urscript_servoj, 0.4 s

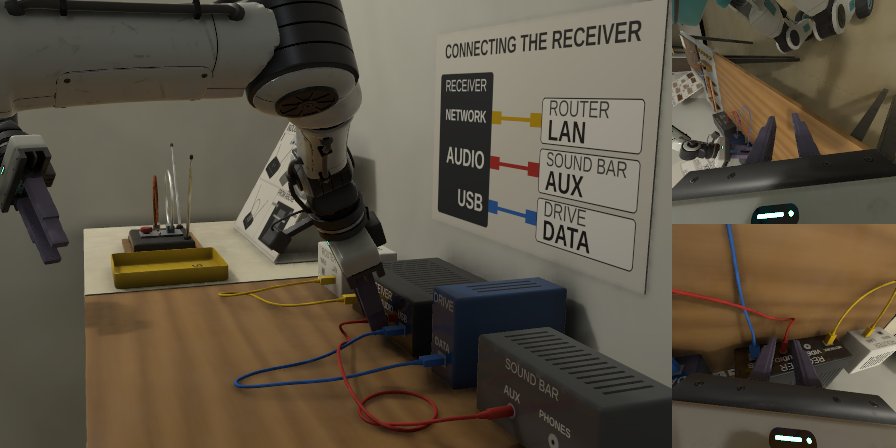R joints 95 23 -118 73 -102 41 -87, 681 -124 36, 52 14 -84, 41 83 39, 30. L joints 47 77 -51 103 124 -73 16, 405 259 114, 0 -71 -71, 0 71 -71, 30. Torso joints 310. Camera -41 -778 338, 69 70 -18, 71 -70 0
servoj([1.6540, 0.4050, -2.0577, 1.2764, -1.7875, 0.7134, -1.5265]) # right
rq_move(196) # right
servoj([0.8269, 1.3467, -0.8985, 1.7989, 2.1598, -1.2731, 0.2731]) # left
rq_move(195) # left
set_torso([0.310])

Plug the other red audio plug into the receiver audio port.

servoj([1.7132, 0.4302, -2.0475, 1.3620, -1.7915, 0.7629, -1.4848]) # right
